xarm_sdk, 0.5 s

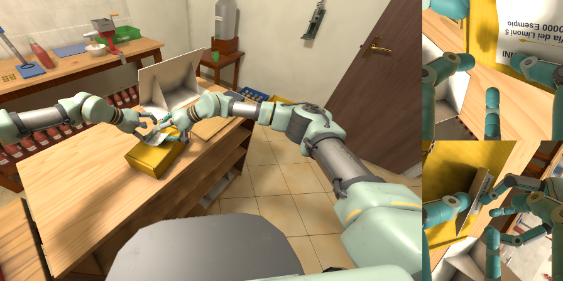R 572 142 984, 12 83 -54, 31 49 82, 50, tips 0 -36 146, 28 16 146, -27 16 146. L 632 209 953, 46 -43 -78, -89 -13 -45, 44, tips 0 30 146, 26 -15 147, -26 -15 147. Base. Camera 105 -6 1415, 68 -7 -73, -9 -100 0
right.set_servo_cartesian([572.0, 142.1, 984.4, 123.8, -11.4, 164.4])
right.set_gripper_position(300)
right.move_thumb(0.0, -35.5, 145.9)
right.move_index(27.7, 16.0, 146.2)
right.move_middle(-27.3, 16.1, 146.2)
left.set_servo_cartesian([631.6, 208.6, 952.8, -150.2, -25.8, -95.9])
left.set_gripper_position(265)
left.move_thumb(0.0, 29.8, 146.0)
left.move_index(26.2, -15.3, 146.9)
left.move_middle(-26.2, -15.2, 147.0)
base.move(0.0, 0.0, 0.0)

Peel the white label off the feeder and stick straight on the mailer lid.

right.set_servo_cartesian([572.4, 142.5, 983.8, 123.8, -11.4, 164.4])
right.set_gripper_position(282)
right.move_thumb(0.0, -31.4, 146.8)
right.move_index(27.2, 15.7, 146.2)
right.move_middle(-26.8, 15.8, 146.1)
left.set_servo_cartesian([629.4, 208.7, 944.9, -150.7, -25.6, -95.6])
left.set_gripper_position(326)
left.move_thumb(0.0, 44.6, 149.0)
left.move_index(26.4, -15.5, 147.0)
left.move_middle(-26.5, -15.4, 147.1)
